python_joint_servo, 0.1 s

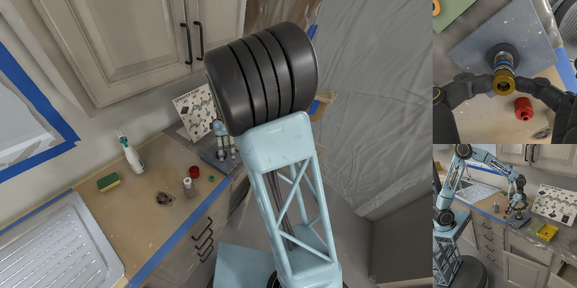R joints -55 28 -36 103 20 56 167, 626 289 1045, 0 0 -100, -92 -40 0, 25, tips 0 -27 157, 30 105 171, 0 21 160, -30 105 171. Torso joints 485. Base. Head 10 44. Camera 21 217 1640, 71 12 -70, 17 -99 0
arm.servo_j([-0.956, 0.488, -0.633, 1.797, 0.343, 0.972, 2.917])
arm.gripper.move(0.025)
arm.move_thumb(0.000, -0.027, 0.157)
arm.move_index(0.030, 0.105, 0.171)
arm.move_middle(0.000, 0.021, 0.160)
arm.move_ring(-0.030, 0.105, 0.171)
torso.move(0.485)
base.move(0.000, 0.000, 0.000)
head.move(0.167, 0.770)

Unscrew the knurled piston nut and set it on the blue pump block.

arm.servo_j([-0.885, 0.465, -0.536, 1.797, 0.282, 0.960, 2.550])
arm.gripper.move(0.010)
arm.move_thumb(0.000, -0.005, 0.146)
arm.move_index(0.030, 0.097, 0.175)
arm.move_middle(0.000, -0.012, 0.138)
arm.move_ring(-0.030, 0.097, 0.175)
